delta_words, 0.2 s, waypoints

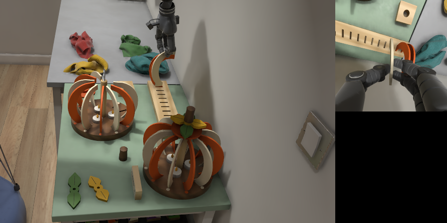R 76 601 1303, 12 98 18, -41 -12 90, 0, tips 0 -11 176, 15 12 178, -15 11 177. Base. Camera 830, 8 57 82, 99 -13 0

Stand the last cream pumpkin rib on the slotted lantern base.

R left 20 up 4 near 15 ccw 22t500524487i500479490m500481492 B500500500
